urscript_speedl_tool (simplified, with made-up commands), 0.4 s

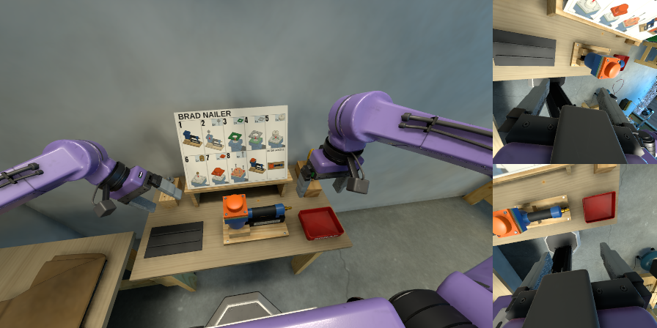R 192 357 252, 0 100 0, 99 0 14, 94. L -238 414 250, 49 87 7, 86 -50 12, 94. Base. Camera 1470, 0 72 69, 100 0 0

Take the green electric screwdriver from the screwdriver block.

right: speedl(in_tool([0.063, 0.043, 0.026, 0.00, 0.00, -0.40]), a=5)
right: rq_move(58)
left: speedl(in_tool([0.000, 0.000, 0.000, 0.00, 0.00, 0.00]), a=5)
left: rq_move(0)
set_base([0.000, 0.000, 0.000])
